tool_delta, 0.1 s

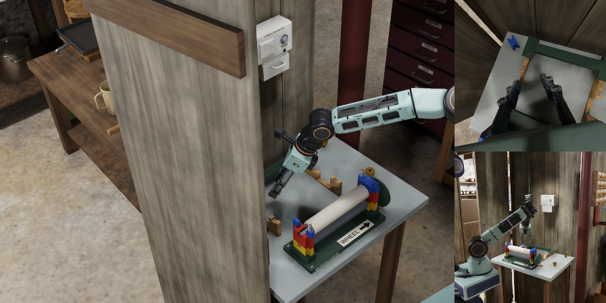R 53 1222 1243, -43 89 13, 32 1 95, 53. Base. Camera 2114, -5 65 75, 100 8 0

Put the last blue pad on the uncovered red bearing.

R536491538505503491505 B500500500
